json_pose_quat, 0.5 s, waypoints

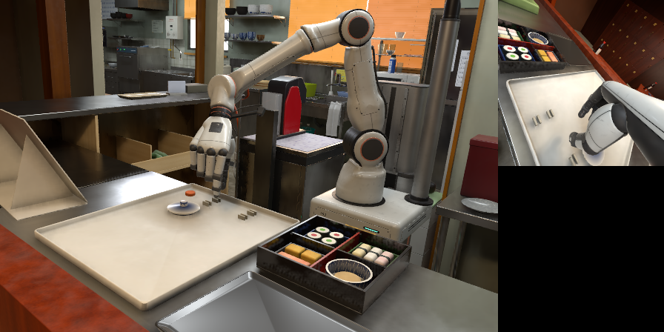R 482 -230 1016, 1 1 -100, 87 50 2, 23, tips 22 35 177, 22 98 178, 9 62 105, -14 58 93, -30 55 85. Base. Camera 1295 524 1407, -75 -60 -28, -64 77 5
{"arm": {"position": [0.482, -0.230, 1.016], "rotation": [0.001, 0.499, 0.866, 0.008], "gripper": 0.023, "thumb": [0.022, 0.035, 0.177], "index": [0.022, 0.098, 0.178], "middle": [0.009, 0.062, 0.105], "ring": [-0.014, 0.058, 0.093], "little": [-0.030, 0.055, 0.085]}, "base": [0.000, 0.000, 0.000]}

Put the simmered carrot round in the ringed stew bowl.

{"arm": {"position": [0.449, -0.403, 0.993], "rotation": [-0.003, 0.456, 0.890, 0.003], "index": [0.021, 0.098, 0.178]}}
